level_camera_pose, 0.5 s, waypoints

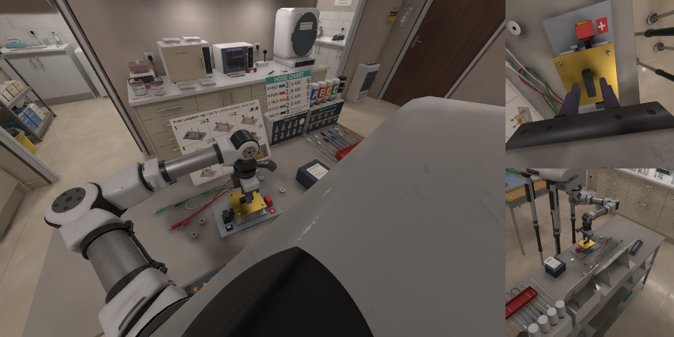R -22 491 367, 0 100 0, 40 0 -92, 36. Base. Camera 595, 0 69 72, 100 0 0
R494623342500600500540500408036 B500500500

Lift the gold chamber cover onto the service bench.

R494626342500600500540500408009
